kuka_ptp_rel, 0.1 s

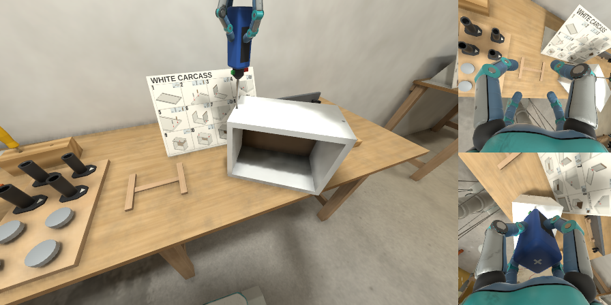R joints 84 37 -63 72 87 -96 120, 551 -152 394, 4 2 -100, 35 -94 -1, 34, tips 0 -23 121, 27 0 122, 0 25 121, -21 0 121. L joints 91 86 -95 127 -109 45 47, 466 279 386, 52 -24 -82, 75 -33 57, 70, tips 0 41 123, 42 0 123, 0 -42 123, -41 0 123. Torso joints 625. Base. Head -15 42. Camera 154 -21 426, 72 -19 -67, -26 -97 0

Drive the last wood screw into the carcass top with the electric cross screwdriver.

R: PTP_REL {A1 0.00, A2 0.01, A3 0.01, A4 0.05, A5 0.00, A6 -0.01, A7 0.04}
R: GRIP(19.8)
L: GRIP(70.1)
